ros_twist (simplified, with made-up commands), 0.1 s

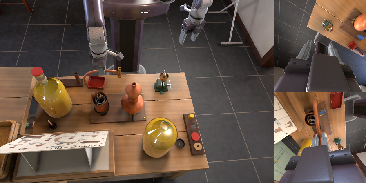R 483 -157 1072, -1 -1 -100, -99 15 1, 11. L 335 277 1114, -1 0 -100, 31 -95 0, 60. Base. Camera 1039 -84 1813, -50 9 -86, 9 99 6

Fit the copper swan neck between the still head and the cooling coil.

right_twist: {linear: {x: 0.111, y: 0.169, z: 0.073}, angular: {x: -0.02, y: 0.02, z: 0.33}}
right_gripper: {position: 0.007}
left_twist: {linear: {x: 0.000, y: 0.000, z: 0.000}, angular: {x: 0.00, y: 0.00, z: 0.00}}
left_gripper: {position: 0.060}
cmd_vel: {linear: {x: 0.000, y: 0.000}, angular: {z: 0.00}}
